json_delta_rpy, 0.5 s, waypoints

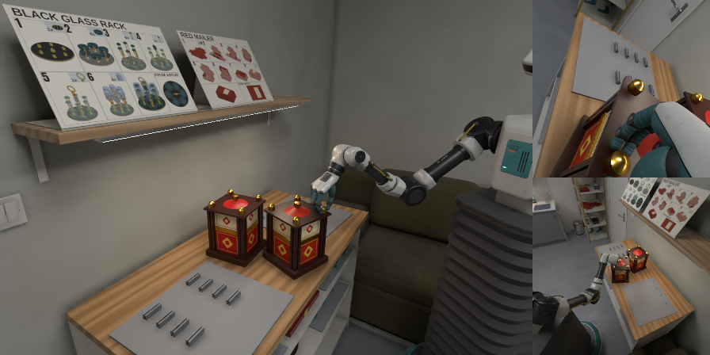R 603 -271 238, 0 -1 -100, 95 32 -1, 28, tips 15 25 124, 24 68 125, 7 68 125, -10 40 66, -22 39 59. Base. Camera 1091 669 724, -25 -91 -33, -96 27 0

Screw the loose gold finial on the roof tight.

{"arm": {"position": {"x": 0.2, "y": -0.1, "z": 0.6}, "rotation": {"roll": 0.8, "pitch": -0.1, "yaw": 55.2}, "grip": 0.19, "thumb": {"thumb_x": 0.0, "thumb_y": 5.0, "thumb_z": 0.0}, "index": {"index_x": 0.0, "index_y": -4.0, "index_z": 0.0}, "middle": {"middle_x": 0.0, "middle_y": -4.0, "middle_z": 0.0}, "ring": {"ring_x": -0.1, "ring_y": 0.1, "ring_z": -0.3}, "little": {"little_x": 0.1, "little_y": -0.2, "little_z": 0.2}}, "base": {"forward": 0.1, "left": 0.2, "turn_left": 0.0}}
